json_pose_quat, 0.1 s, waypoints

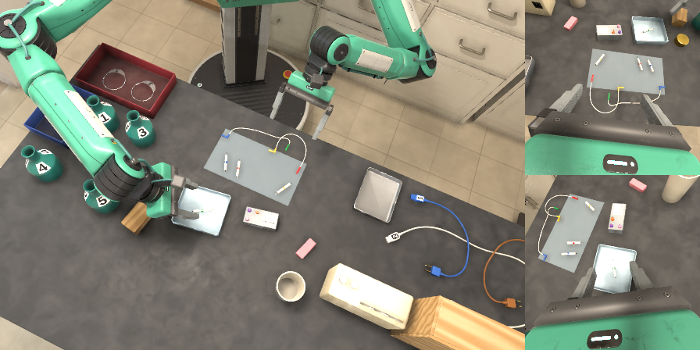R 672 -266 101, 6 57 -82, 100 -10 0, 63. L 513 15 110, 50 -40 -77, -62 -78 0, 110. Camera 959 -210 962, -35 13 -93, 18 98 7
{"right": {"position": [0.672, -0.266, 0.101], "rotation": [0.200, -0.707, -0.641, -0.224], "gripper": 0.063}, "left": {"position": [0.513, 0.015, 0.110], "rotation": [0.110, 0.887, -0.311, 0.321], "gripper": 0.110}}

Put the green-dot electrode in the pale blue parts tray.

{"right": {"position": [0.672, -0.268, 0.115], "rotation": [0.201, -0.706, -0.641, -0.223], "gripper": 0.110}, "left": {"rotation": [0.113, 0.885, -0.316, 0.323]}}
